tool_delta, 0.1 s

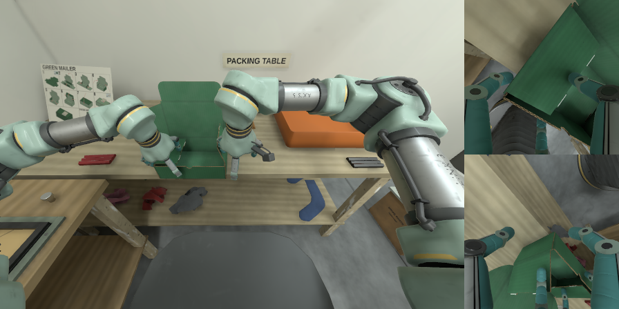R 16 339 349, 1 95 30, -93 12 -34, 96, tips 0 -57 147, 49 28 146, -48 27 147. L -219 389 390, 0 93 36, 36 -34 87, 98, tips 0 56 147, 50 -29 146, -49 -29 146. Base. Head 0 42. Camera 457, 0 67 74, 100 0 0

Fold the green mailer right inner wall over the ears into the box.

R487522517501498500501t500500500i500500500m500501499 L500500501500500500496t500499500i496502500m501501500 B500500500 E501500
